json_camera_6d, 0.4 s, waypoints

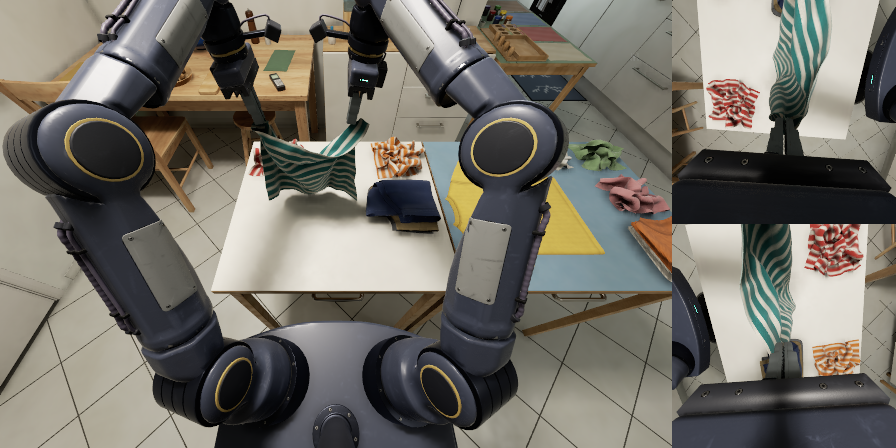R 35 -237 542, -14 54 83, 2 -83 55, 1. L -172 -237 542, 14 55 82, 0 83 -56, 2. Base. Head 0 56. Camera 1442, 0 -56 -83
{"right": {"position": [0.035, -0.237, 0.542], "rotation": [-0.990, -0.096, -0.102, 0.024, -0.834, 0.551], "gripper": 0.001}, "left": {"position": [-0.172, -0.237, 0.542], "rotation": [0.990, -0.083, -0.116, 0.004, 0.830, -0.558], "gripper": 0.002}, "base": [0.000, 0.000, 0.000], "head": [-0.001, 0.979]}

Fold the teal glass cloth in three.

{"right": {"position": [0.028, -0.237, 0.520], "rotation": [-0.991, -0.075, -0.115, 0.000, -0.834, 0.552], "gripper": 0.000}, "left": {"position": [-0.181, -0.237, 0.519], "rotation": [0.990, -0.076, -0.121, -0.005, 0.829, -0.559], "gripper": 0.000}, "base": [0.000, 0.000, 0.000], "head": [-0.002, 0.979]}
